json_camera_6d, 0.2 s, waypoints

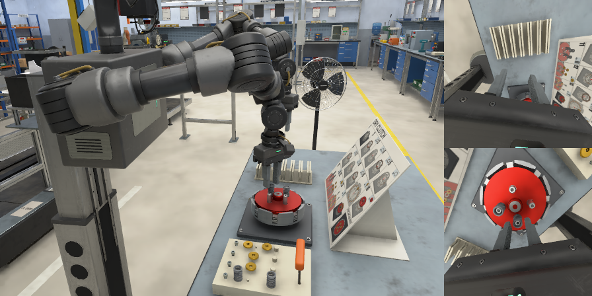R 149 102 981, 2 93 36, -81 22 -54, 29. L 211 -78 1178, 2 93 36, 83 18 -53, 46. Base. Camera 575, -2 -93 -36
{"right": {"position": [0.149, 0.102, 0.981], "rotation": [0.582, 0.277, -0.764, -0.813, 0.223, -0.538], "gripper": 0.029}, "left": {"position": [0.211, -0.078, 1.178], "rotation": [0.563, -0.308, 0.767, 0.826, 0.184, -0.533], "gripper": 0.046}, "base": [0.000, 0.000, 0.000]}

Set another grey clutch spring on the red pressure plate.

{"right": {"position": [0.147, 0.082, 0.958], "rotation": [0.576, 0.277, -0.769, -0.817, 0.221, -0.532], "gripper": 0.029}, "left": {"position": [0.211, -0.078, 1.178], "rotation": [0.563, -0.308, 0.767, 0.826, 0.183, -0.533], "gripper": 0.046}, "base": [0.000, 0.000, -0.001]}
